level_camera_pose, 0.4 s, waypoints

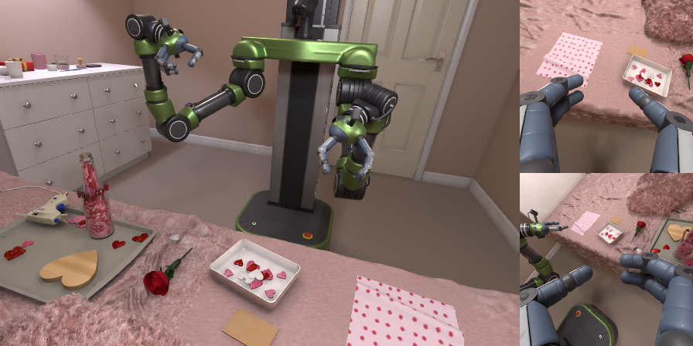R -215 92 885, 42 54 -73, -91 26 -33, 31, tips 0 -25 129, 12 24 131, -12 24 131. L 215 276 626, -17 63 -76, -98 -1 21, 59, tips 0 39 145, 12 -37 146, -12 -37 146. Camera 1099, 2 42 91, 100 -5 0
R446523471542554427409526467031t500500500i500500500m500500500 L554569406483563424402499521059t500500500i500500500m500500500

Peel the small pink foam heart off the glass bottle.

R423533460529541413404517477031 L514555414472558423406500534060t500501500
